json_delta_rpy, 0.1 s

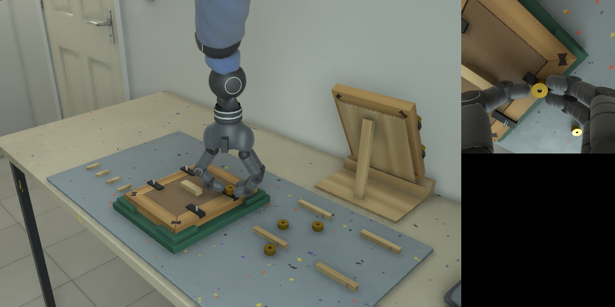R 776 -239 63, 1 0 -100, 59 -81 0, 22, tips 0 -23 159, 15 21 160, -15 22 160. Base. Camera 154 -921 614, 61 66 -44, 73 -68 -1

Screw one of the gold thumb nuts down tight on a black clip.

{"arm": {"position": {"x": -0.2, "y": -0.3, "z": -0.6}, "rotation": {"roll": 0.1, "pitch": 0.1, "yaw": -0.8}, "grip": 0.08, "index": {"index_x": 0.0, "index_y": -1.0, "index_z": 0.0}}}
